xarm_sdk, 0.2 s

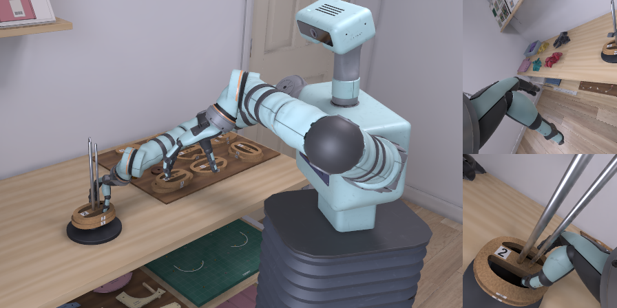R 614 -321 828, 27 13 -95, 44 -90 0, 57, tips 13 4 105, 18 75 105, 3 73 105. L 432 119 1155, 0 0 -100, -100 0 0, 81, tips 13 10 103, 18 -89 104, 3 -90 105. Base. Camera 645 1101 1668, -26 -87 -42, -96 26 6
right.set_servo_cartesian([614.3, -321.1, 827.9, 179.8, -17.3, 26.0])
right.set_gripper_position(603)
right.move_thumb(12.6, 3.9, 104.5)
right.move_index(17.8, 74.6, 105.3)
right.move_middle(3.4, 72.7, 105.2)
left.set_servo_cartesian([431.6, 118.8, 1155.2, -180.0, 0.0, -90.0])
left.set_gripper_position(850)
left.move_thumb(12.8, 10.3, 103.3)
left.move_index(17.8, -89.1, 104.2)
left.move_middle(3.4, -89.6, 105.2)
base.move(0.0, 0.0, 0.0)

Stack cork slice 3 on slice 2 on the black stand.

right.set_servo_cartesian([614.0, -321.4, 833.1, 179.8, -17.3, 26.0])
right.set_gripper_position(620)
right.move_thumb(12.6, 2.2, 104.5)
right.move_index(17.7, 74.2, 105.3)
right.move_middle(3.4, 74.0, 105.1)
left.set_servo_cartesian([431.5, 118.9, 1155.3, -179.9, 0.0, -90.0])
